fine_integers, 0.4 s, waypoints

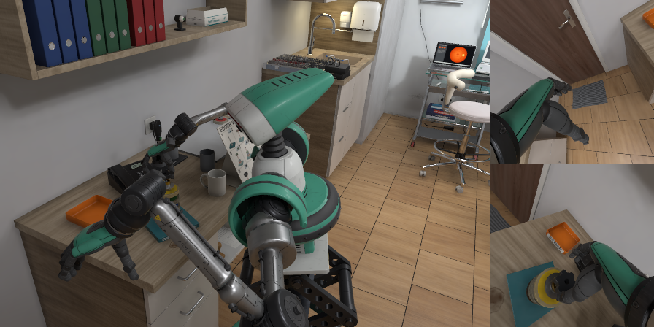R 490 -181 214, 0 1 -100, 100 -3 0, 77, tips 17 -3 124, 24 89 126, 6 89 126, -10 40 66, -21 39 60. L 353 480 373, 0 0 -100, -100 0 0, 96, tips 15 12 123, 21 -106 124, 4 -106 125, -13 -107 122, -28 -104 102. Base. Camera 12 1020 914, 12 -88 -46, -99 -15 3
49028,-18122,21400,-22534,-21824,-132,7745,1682,-333,12375,2399,8925,12551,645,8900,12568,-1016,3996,6607,-2146,3934,5954,35284,47992,37324,22206,-22218,28,9600,1502,1199,12308,2111,-10566,12424,400,-10620,12530,-1256,-10691,12154,-2816,-10437,10222,0,0,0

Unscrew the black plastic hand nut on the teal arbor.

48232,-19805,21663,-22511,-21847,-113,6905,1170,486,12416,2376,8893,12605,649,8887,12566,-1011,3977,6590,-2123,3934,5968,35401,47984,37286,22209,-22215,13,9600,1501,1199,12308,2112,-10566,12424,399,-10619,12530,-1256,-10691,12154,-2816,-10436,10222,27,-6,4
